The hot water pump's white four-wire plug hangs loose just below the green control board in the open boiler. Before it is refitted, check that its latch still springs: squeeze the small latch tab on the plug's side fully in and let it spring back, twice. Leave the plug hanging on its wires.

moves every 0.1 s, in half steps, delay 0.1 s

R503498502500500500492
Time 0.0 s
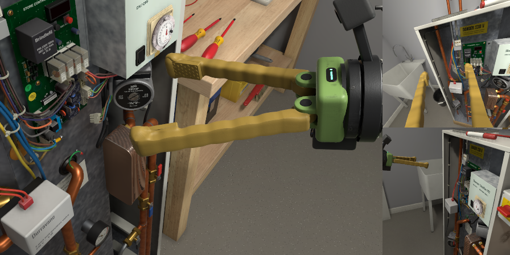C546 R500562316406528520522502598096e675506226

R498510506497500500500
R485526509494502501483
R473548519490502500500
R466568532487504500485
R466580544484504501500
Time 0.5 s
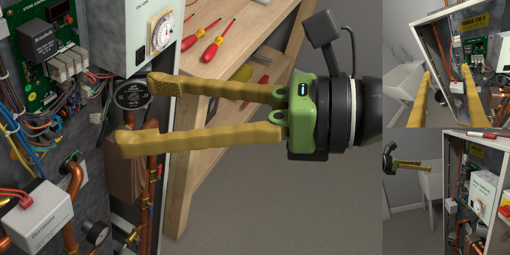C546 R495570319406528520523508597077e669503231

R473582552483504499489
R482580559483506499500
R490578565483506499487
R496576570482506497500
R501574574482506497488
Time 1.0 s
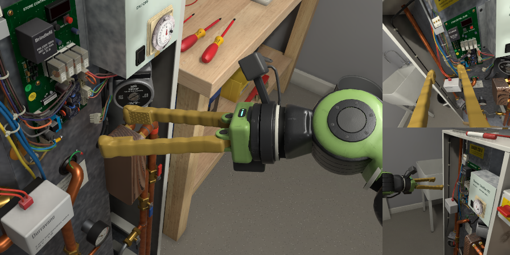C546 R488591334406529520527523594055e642495249

R504570574484506498500
R506568578484506498488
R506566580482506497500
R506564580481506498487
R503564581481508498500
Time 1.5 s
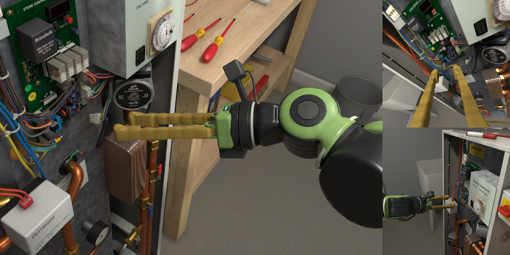C546 R488610354407532519531537588037e619495271

R498564582478510499500
R491556571480508500500
R483544555483506499500
R479532537490504497500
R479520524
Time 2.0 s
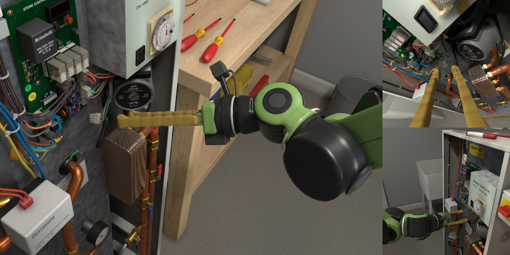C546 R485625372408534519536551578030e604502293

R485510513498502499500
R491504505
R496500502
hold
hold
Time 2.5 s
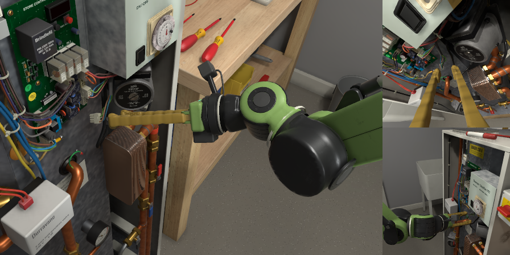C546 R482627374409536520537552577030e600505297

hold
hold
hold
R504498501
R506498502
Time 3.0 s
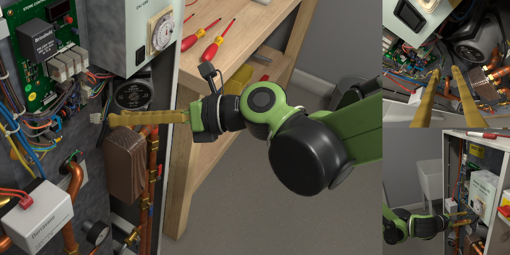C546 R482627374409536520537552577030e600504297

hold
hold
R500498500
R491496498
R482494497
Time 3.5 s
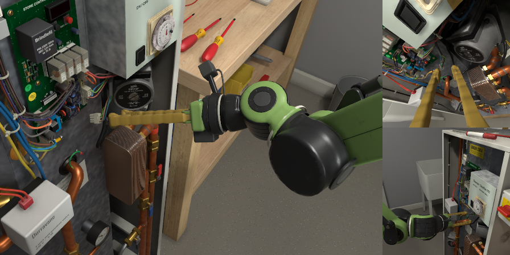C546 R481627374409536520537552577030e600504297

R474494498499502502500
R470498500499502502494
R473502502
R482504504500500500490
R492502504
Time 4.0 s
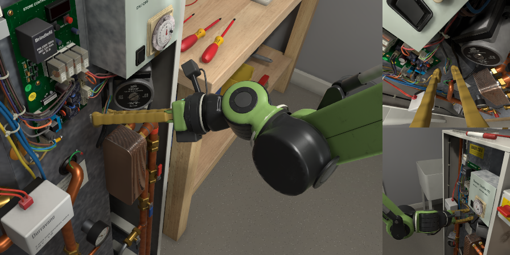C546 R474627374409535520537552577023e597505297

R496500502
R499500502
hold
hold
R504498501499500502497
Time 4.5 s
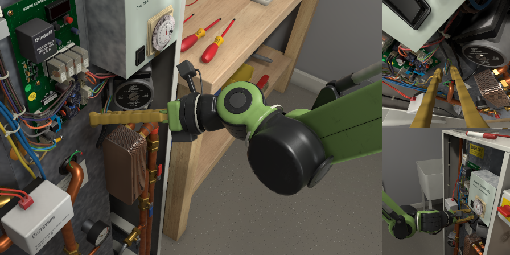C546 R473627374409535520537552577020e596506298

hold
R502498501500500500500
hold
hold
hold
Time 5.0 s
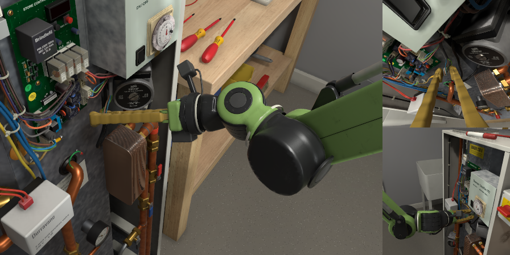C546 R473627374409535520537553576017e596506298

hold
hold
R504498501
R506498502
R506498502
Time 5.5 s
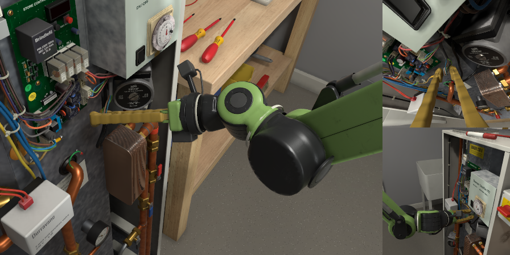C546 R473627374409535520537553576017e596506298

hold
R503498500500500500496
hold
hold
hold
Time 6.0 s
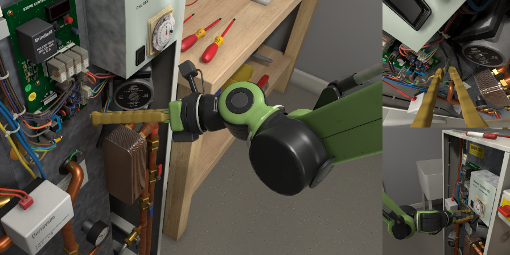C546 R473627374409535520537553576013e596506298

R503500502500500500496
hold
hold
hold
R502498501500500500497
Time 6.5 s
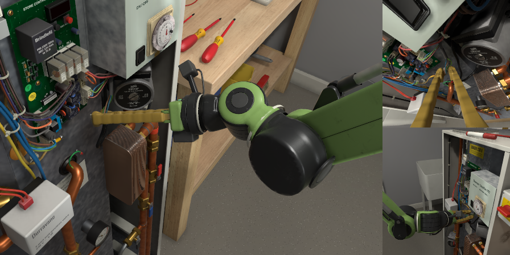C546 R473627374409535521537553576010e596506298

hold
hold
hold
R503498500500500500505
hold
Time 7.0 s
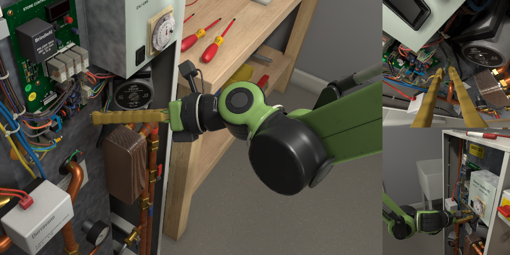C546 R473627374409535521537552576011e596506298

hold
hold
hold
hold
R503498502500500500497
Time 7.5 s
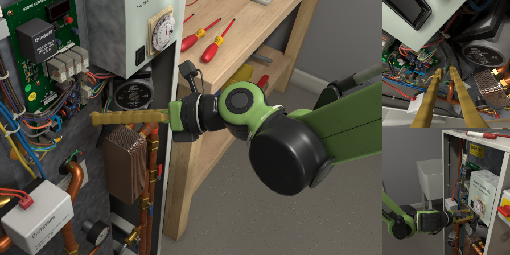C546 R473627374409535521537552577015e596506298

hold
R502500501500500500493
R502500501
hold
hold
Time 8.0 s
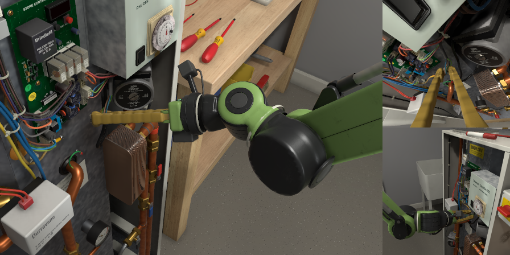C546 R473627374409535521537552577010e596506298

hold
hold
R503498500499500502511
hold
hold
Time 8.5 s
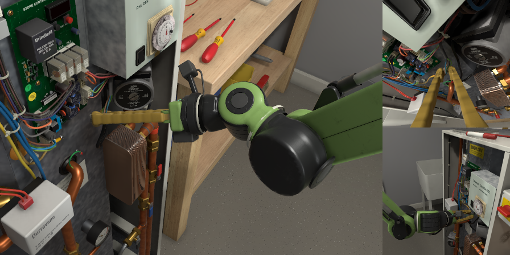C546 R473627374408535521537553576014e596506298

hold
hold
hold
R507496500500500500508
R516494499
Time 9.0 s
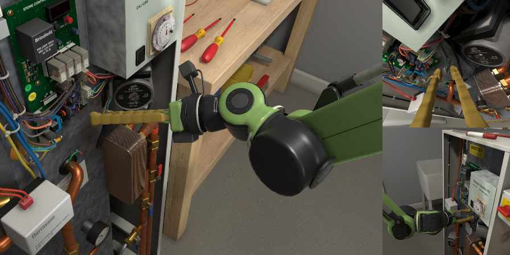C546 R473627374409535521537553576023e596506298

R529488495
R542484492
R556478490500500500518
R565474487
R574470486500500500540
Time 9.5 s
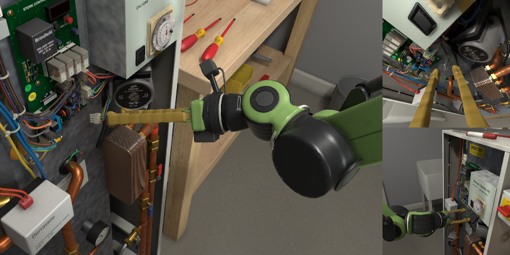C546 R483623372409535521537553576037e602503294

R575470485
R570472488500500500530
R556478490
R540484493
R526490495
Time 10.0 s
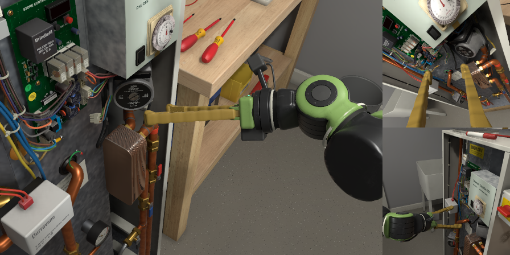C546 R500617368409535520537553576080e615498283

R517494498
hold
hold
hold
hold
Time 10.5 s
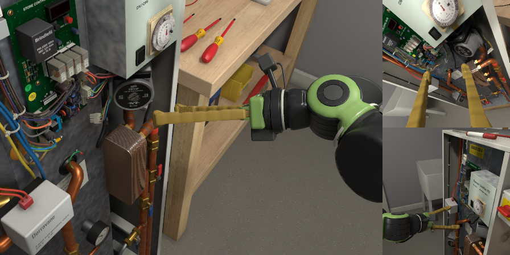C546 R503616367409535521537553576080e617497280

hold
hold
hold
hold
hold
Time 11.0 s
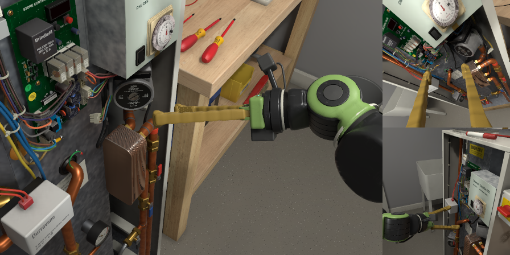C546 R503616367409535521537553576080e617497280

hold
hold
hold
hold
hold
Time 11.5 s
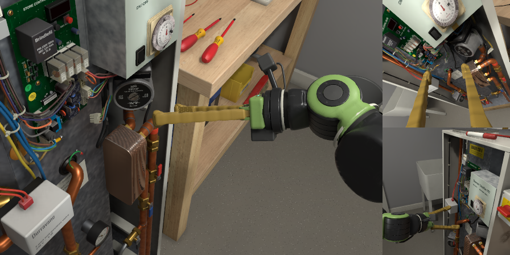C546 R503616367409535521537553576080e617497280

hold
